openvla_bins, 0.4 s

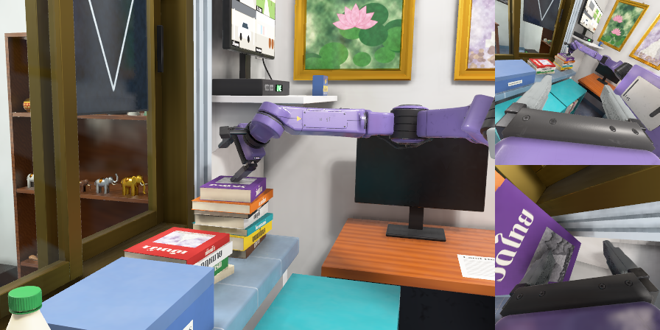R -46 -10 1387, -49 47 73, -33 -88 34, 93. L 283 -32 482, -25 -7 97, 95 -23 23, 94. Camera 410, 1 -99 -14

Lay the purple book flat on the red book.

151 130 122 128 128 128 254 128 128 128 128 128 128 255
